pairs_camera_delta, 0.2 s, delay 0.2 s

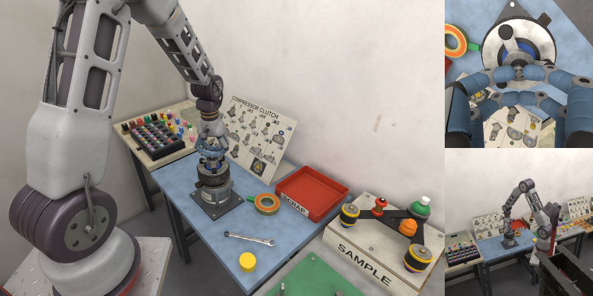R -32 23 857, 6 82 57, -98 -7 20, 8, tips 18 -11 131, 18 13 131, -18 6 130, -18 -6 130. Base. Camera 709, -6 -82 -56

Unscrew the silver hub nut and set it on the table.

position x=-14 y=+3 z=-2 rotation rx=-2.5 ry=-41.8 rz=-28.6 grip=-1 thumb thumb_x=+0 thumb_y=-1 thumb_z=+0 index index_x=+0 index_y=+0 index_z=+0 middle middle_x=+0 middle_y=+1 middle_z=+1 ring ring_x=+0 ring_y=-1 ring_z=+1 | base forward=+0 left=+0 turn_left=+0.0
